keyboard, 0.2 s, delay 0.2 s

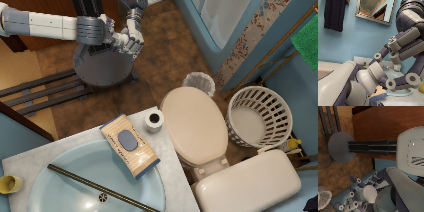R -104 736 531, 62 75 23, -62 28 73, 35, tips 16 20 124, 24 71 125, 6 70 124, -10 43 56, -22 42 51. L -93 796 504, -53 52 -67, -56 38 74, 13, tips 17 -6 125, 20 -38 114, 5 -30 95, -9 -25 91, -37 -67 113. Base. Camera 1826, 7 94 35, 100 -7 0

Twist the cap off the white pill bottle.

R> s1 k13 q16 l5 x15 L> x13
